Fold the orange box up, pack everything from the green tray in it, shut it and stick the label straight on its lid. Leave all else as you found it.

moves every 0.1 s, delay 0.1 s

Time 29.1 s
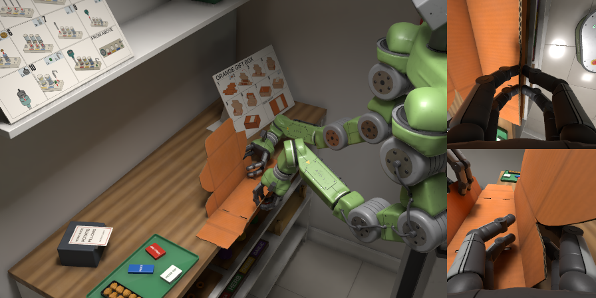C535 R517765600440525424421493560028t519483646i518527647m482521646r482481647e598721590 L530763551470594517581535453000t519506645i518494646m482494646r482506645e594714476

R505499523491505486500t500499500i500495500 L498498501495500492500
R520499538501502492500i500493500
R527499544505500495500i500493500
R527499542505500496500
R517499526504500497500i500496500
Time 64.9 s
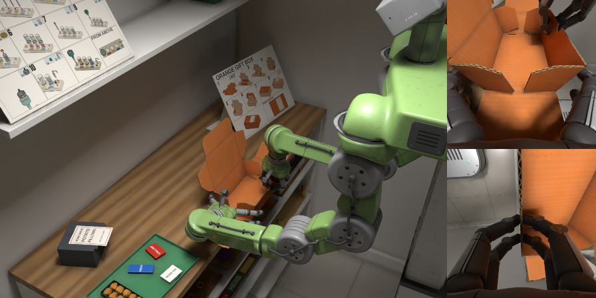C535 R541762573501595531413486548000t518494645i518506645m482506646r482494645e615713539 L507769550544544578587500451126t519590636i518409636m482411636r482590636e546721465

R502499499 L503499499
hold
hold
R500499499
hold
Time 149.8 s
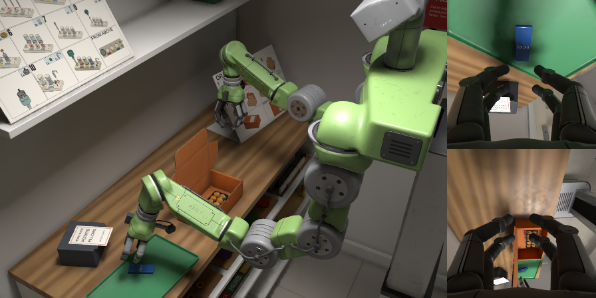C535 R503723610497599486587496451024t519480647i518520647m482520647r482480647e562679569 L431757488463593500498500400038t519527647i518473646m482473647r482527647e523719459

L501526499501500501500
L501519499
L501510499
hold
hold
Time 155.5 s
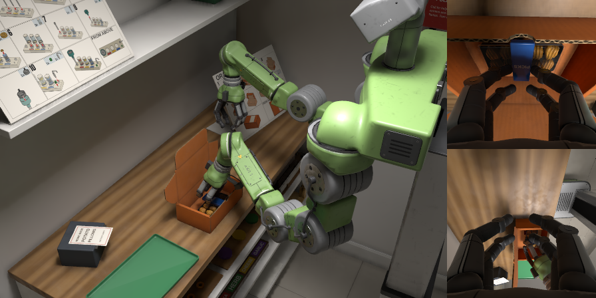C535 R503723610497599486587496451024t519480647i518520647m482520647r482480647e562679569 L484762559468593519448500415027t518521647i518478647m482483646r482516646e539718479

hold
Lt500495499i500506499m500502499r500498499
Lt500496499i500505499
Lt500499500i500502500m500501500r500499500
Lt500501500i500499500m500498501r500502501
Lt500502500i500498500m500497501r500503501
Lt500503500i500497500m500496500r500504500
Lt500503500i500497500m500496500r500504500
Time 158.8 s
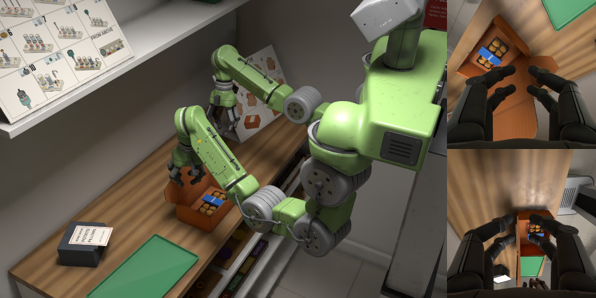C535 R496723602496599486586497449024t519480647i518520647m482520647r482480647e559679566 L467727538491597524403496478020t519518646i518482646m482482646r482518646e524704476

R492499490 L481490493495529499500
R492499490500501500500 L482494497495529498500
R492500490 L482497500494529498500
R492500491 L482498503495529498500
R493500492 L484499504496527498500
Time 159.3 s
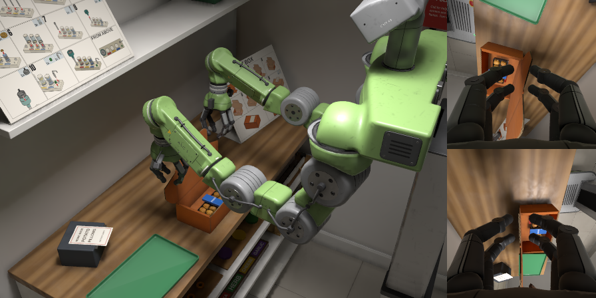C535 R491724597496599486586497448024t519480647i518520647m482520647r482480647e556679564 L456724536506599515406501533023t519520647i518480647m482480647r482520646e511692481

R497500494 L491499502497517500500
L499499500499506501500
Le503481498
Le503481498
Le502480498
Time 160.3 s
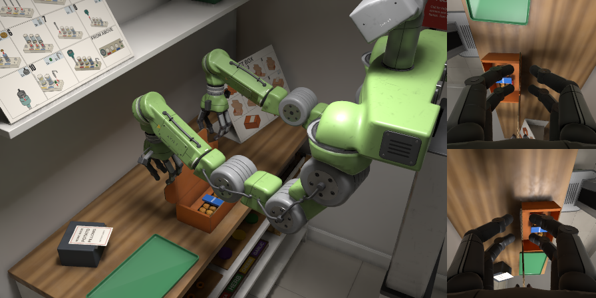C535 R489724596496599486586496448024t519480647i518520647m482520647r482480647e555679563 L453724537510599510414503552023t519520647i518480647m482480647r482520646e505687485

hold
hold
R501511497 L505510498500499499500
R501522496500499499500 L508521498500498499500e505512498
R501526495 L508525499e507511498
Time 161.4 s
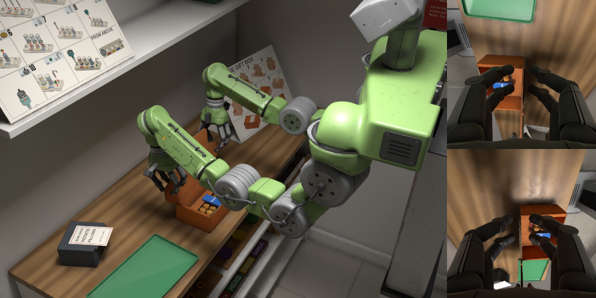C535 R489735594497599486586496449024t519480647i518520647m482520647r482480647e556687562 L456735537511599510414504550023t519520647i518480647m482480647r482520647e508693484

hold
hold
R501498499
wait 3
Rt500506500i500495500m500495500r500505500 Lt500495500i500505500m500505500r500495500
hold
Ri500495500m500495500r500505500 Lt500495500i500505500m500505500r500495500
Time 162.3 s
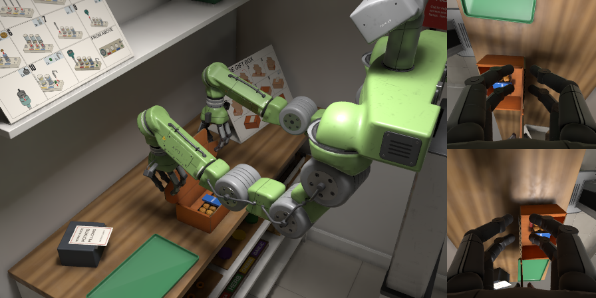C535 R489735594497599486586496449023t519481647i518519647m482519647r482481647e556686562 L456735537511599510414504550022t519519647i518481647m482481647r482519647e508693484

Rt500506500i500495500m500495500r500506500 Lt500495500i500505500m500505500r500495500
Rt500505500i500495500m500495500r500505500 Lt500495500i500505500m500505500r500495500
Rt500505500i500495500m500495500r500506500 Lt500495500i500505500m500505500r500495500
Rt500505500i500495500m500495500r500506500 Lt500495500i500505500m500506500r500495500
Rt500505500i500495500m500495500r500506500 Lt500495500i500505500m500506500r500495500
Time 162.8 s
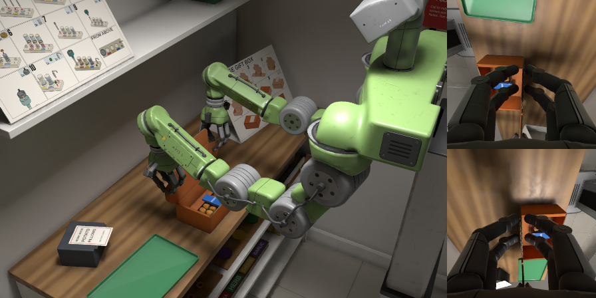C535 R489735594497599486586496449006t519490647i518512647m482512647r482489647e556686562 L456735537511599510414504550006t519511647i518489647m482489647r482511647e508693484

Rt500505500i500494500m500495500r500505500 Lt500495500i500505500m500506500r500495500
Rt500502499i500497499m500497499r500503499 Lt500498499i500502499m500502499r500498499
Rt500505497i500492496m500492496r500507496 Lt500495497i500507496m500507496r500493496
Rt500508495i500488493m500488493r500512493 Lt500492496i500512494m500512494r500488494
Rt500510495i500486493m500487493r500514493 Lt500491495i500514493m500514493r500486493
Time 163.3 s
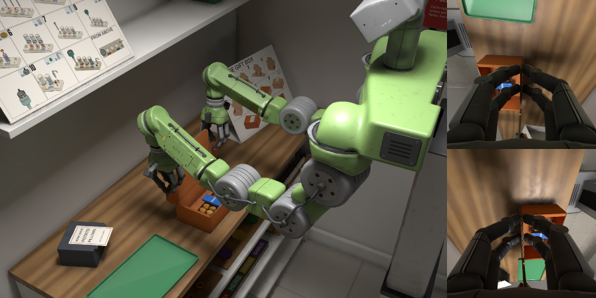C535 R489735594497599486586496449000t519493647i518508647m482508647r482493647e556686562 L456735537511599510414504550000t519507647i518492646m482493647r482508646e508693484

R501499499i500487494r500513494 Li500513494r500487494
hold
hold
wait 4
R503499497500506501500 L504498498500494500500
R506499495501517501500 L508498496500482501500
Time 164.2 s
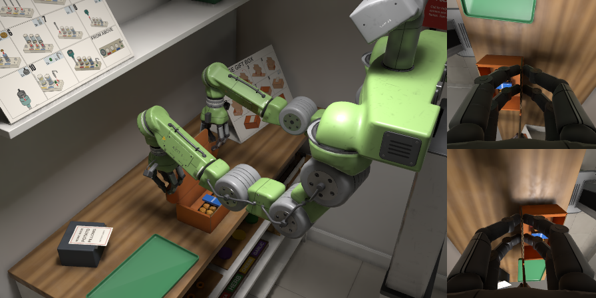C535 R489735594497599486586496448000t519494646i518508646m482508646r482494646e556686562 L456735537511599510413504549000t519507646i518493646m482493646r482507646e508693484

R508499492502525501500 L511498496500474502500
R509498491501528501500 L512499496500473502500
R508499490501529501500 L512499497500472501500
R506500490501528500500 L511499499500472501500
R505500490500528501500 L510500500500472501500
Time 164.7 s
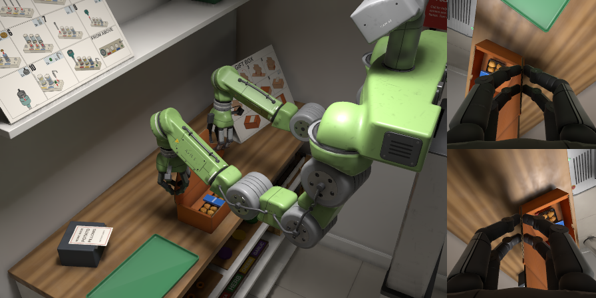C535 R493735591489599492552499415000t519494646i518508646m482508646r482494646e563689557 L461735535502599513400501504000t519508646i518493646m482493646r482507646e515697480

R504500490500528502500 L511500501501472501500
R504500489501528502500 L512500501502472502500
R505500487501528503500 L513500501502472503500
R505501486501528505500 L513500501503472503500
R505502487502527505500 L513501502504472503500
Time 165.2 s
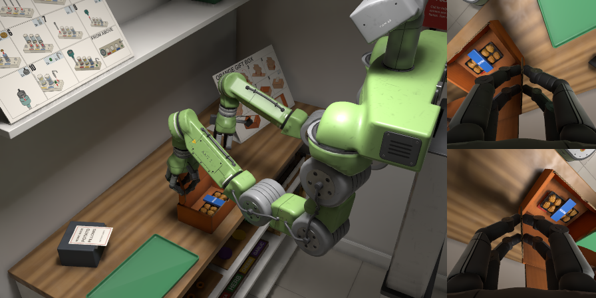C535 R495735586483599501503502400000t519494646i518508646m482508646r482494646e570691550 L466735536491599514412498453000t519508646i518493646m482493646r482508646e523700477

R504502487502527506500 L513502502505473504500i500511495m500512494
R503503487501527508500 L513502503506473505500
R504505487501526510500 L513503502508474506500
R505506487502524512500 L514505501510476508500
R508509486505519516500 L516509499512481511500
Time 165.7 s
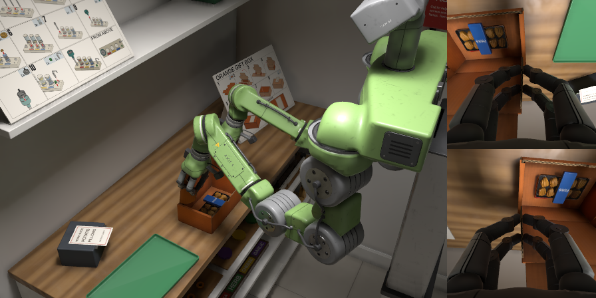C535 R496737580473595515454501411000t519494646i518508646m482508646r482494646e581696542 L472737537474595517445500416000t519507646i518493646m482493646r482508646e533705473

R512513487508513520500 L518512496513487516500
R515517488511506523500 L518516492514493520500
R516520490513501524500 L516519491514499523500
R515523492516498524500 L514521491513502525500
R513524494518497523500 L511523491512504526500
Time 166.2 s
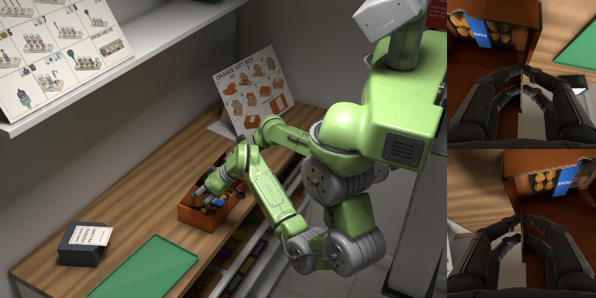C535 R502744575443574536441493419000t519494646i518508646m482508646r482494646e607708530 L479744535441574532459507409000t519507646i518493646m482494646r482508646e551719454

R510519495514496517500 L508518493509504521500
R505510497507497509500 L505509497504502511500
hold
R500502500501500500500m500489496
L500501500500501500500
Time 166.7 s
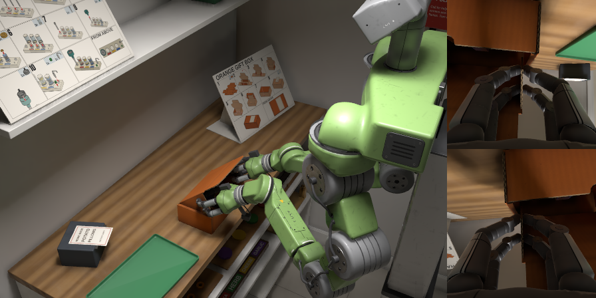C535 R505749574428554543446494416000t519494646i518508646m482508646r482494647e624713526 L482749533427555541454505411000t519507646i518493646m482494646r482508646e559725438

hold
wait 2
Lt500495498i500505497m500506497r500493497
Lt500501500i500501500m500501500r500499500
Li500499500m500499500r500501500
Lt500502500i500499500m500498500r500502500
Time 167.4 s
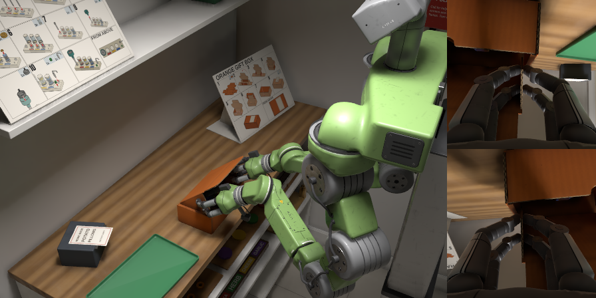C535 R505749574428554543446495416000t519494646i518508646m482508646r482494647e624713526 L482749533427555541454505412000t519509646i518492646m482493646r482509647e560725438

Lt500502500i500498500m500498500r500502500
Lt500502500i500497500m500497500r500502500
Lt500508499i500491500m500491500r500509499
Lt500515499i500486500m500485500r500513499
Lt500522499i500481500m500481500r500517500
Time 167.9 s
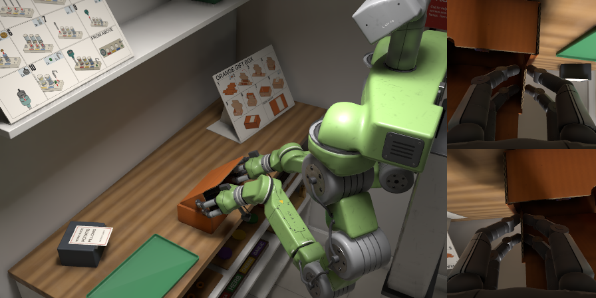C535 R505749574428554543446495416000t519494646i518508646m482508646r482494646e624713526 L482749533427555541454505412012t519516646i518487646m482487646r482514646e560725438

Lt500521500i500480501m500480501r500519501
Li500482500m500482500r500517500
Rm500488495 Li500488500r500512500
hold
hold
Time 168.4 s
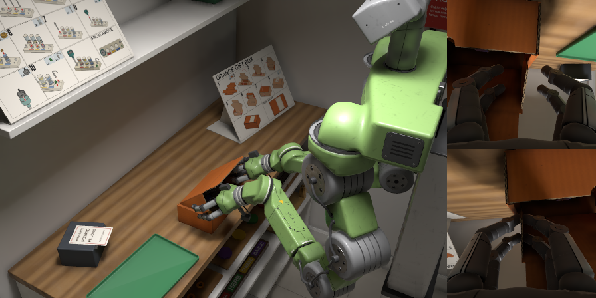C535 R505749574428554543446495416000t519494646i518508646m482508646r482494646e624713526 L482749533427555541454505412060t519539646i518463646m482462647r482537646e560725438

L504497498
L510492494
L518486489
L527480484
L518482474499499499500
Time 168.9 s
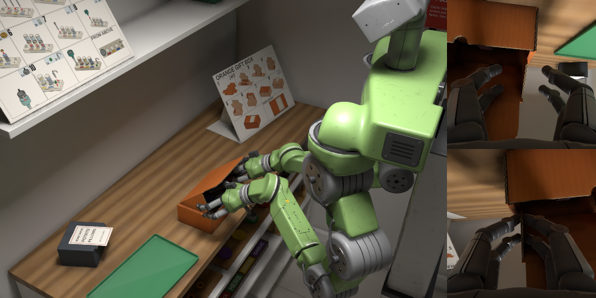C535 R505749574428554543446495416000t519494646i518508646m482508646r482494646e624713526 L489744529427555542453505412062t519539646i518462646m482461646r482539646e561723432

L494491462496498496500
L473498462494499492500
L463499472493503487500
L457499488491509482500
L451498503490514478500
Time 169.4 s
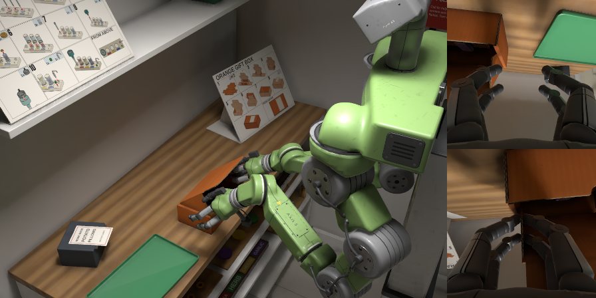C535 R505749574428554543446495416000t519494646i518508646m482508646r482494646e624713526 L479742513438569537452505412062t519539646i518461646m482461646r482539646e566720431

L455496512495518477500
R499501500 L468496516504520479500
L481498519511521482500
L489500523516521484500
L493500527519521484500
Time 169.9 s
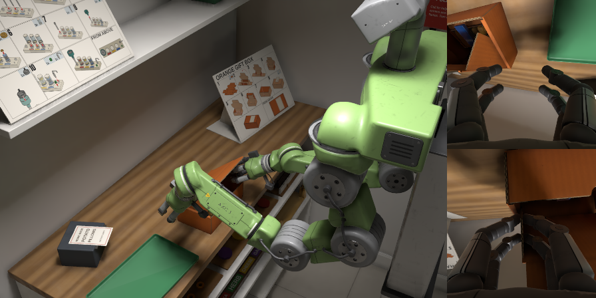C535 R505749574428555543446495416000t519494646i518508646m482508647r482494646e624713526 L462741522483582555429529435062t519539646i518461646m482461646r482539646e540714454

L494501530519521484500
L494502534519521484500
L494504539520521484500
L496504537518518486500
L499503532513514490500
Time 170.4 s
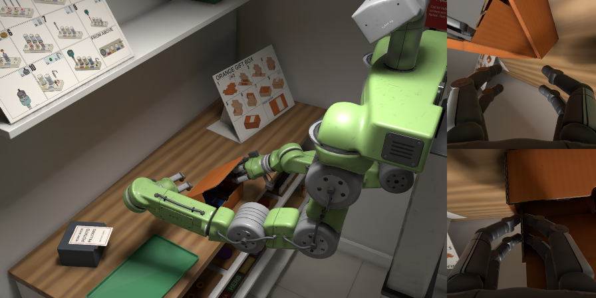C535 R505749574428554543446495416000t519494646i518508646m482508647r482494646e624713526 L459742540531555577427566482062t519539646i518461646m482461646r482539646e514707462

L502504527510511493500
L502505526509509493500
Ri500488495m500487494 L502503521507507494500
hold
L501499502
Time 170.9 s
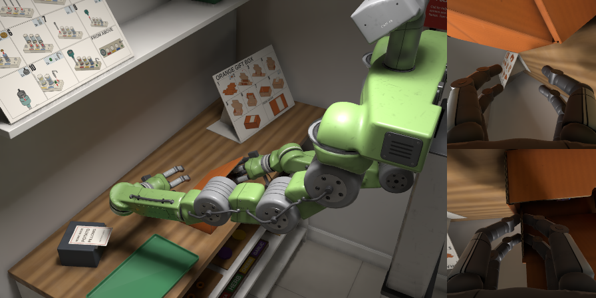C535 R505749574428554543446495416000t519494646i518508646m482508646r482494646e624713526 L459743553552536577435576508062t519539646i518461646m482461646r482539646e494695473

hold
hold
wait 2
L501500500
hold
hold
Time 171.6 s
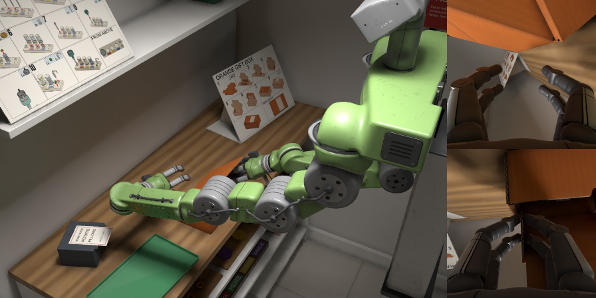C535 R505749574428554543446495416000t519494646i518508646m482508646r482494646e624713526 L459743553551537578435576507062t519539646i518461646m482461646r482539646e493695474

L509505503
L516510506
L518512506
L514510503
L511509499501500500500
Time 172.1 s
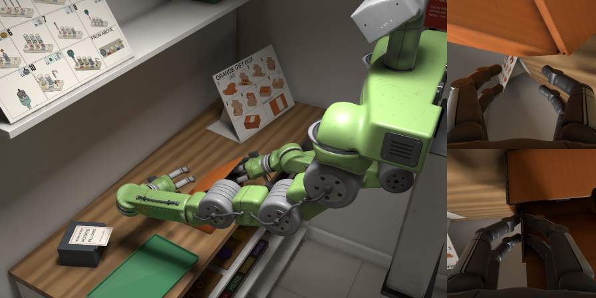C535 R505749574428554543446495416000t519494646i518508646m482508646r482494646e624713526 L464747555551537578435576507062t519539646i518461646m482461646r482539646e497699474

L509506497
L506503497
hold
hold
hold
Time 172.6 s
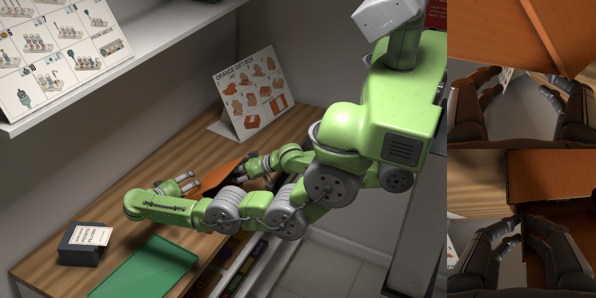C535 R505750574428554543446495416000t519494646i518508646m482508646r482494646e624713526 L467750555551536578435575508062t519539646i518461646m482461646r482539646e501702473

Rt500504498i500494497m500493497r500506497
Rt500499500i500499500m500499500r500501500
Ri500501500m500501500r500499500
Rt500499500i500502500m500502500r500498500
Rt500499500i500503500m500502500r500498500
Rt500498500i500503500m500503500r500497500
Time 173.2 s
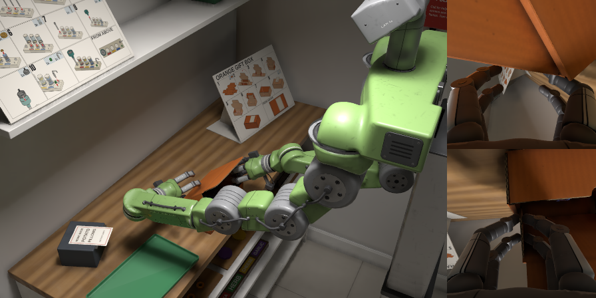C535 R505750574428554543446495416001t519491647i518509646m482510647r482492647e624713526 L467750555551536578435575508062t519539646i518461646m482461646r482539646e500702473

Rt500491499i500508500m500508500r500491500
Rt500485499i500512500m500512500r500487500
Rt500485499i500510500m500509500
Rt500494500
Rt500501500
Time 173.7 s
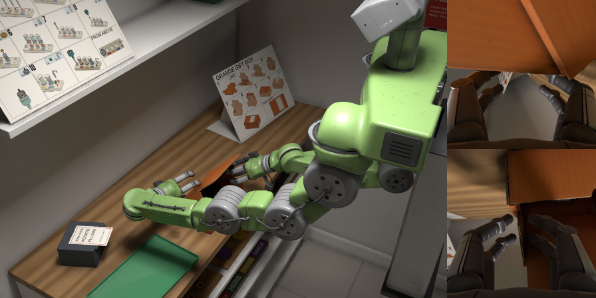C535 R505750574428555543446495416026t519477646i518519646m482520647r482481647e624713526 L467750555551536578435576508062t519539646i518461646m482461646r482539646e500702473

hold
R504497496
R509492490e510500500
R516486485500499500500e518502499 Le500501500
R524482483 Li500500501
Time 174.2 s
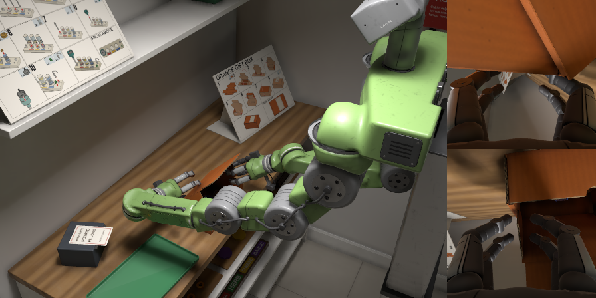C535 R507748572428555543446495416028t519478646i518522646m482522647r482478647e627713526 L467750555551536578435576508062t519539646i518461646m482461646r482539646e501703473

R522480479505496497500
R513481474513489491500
R505483471518483487500 Li500499500
R501484470520481485500
R499485472520481484500
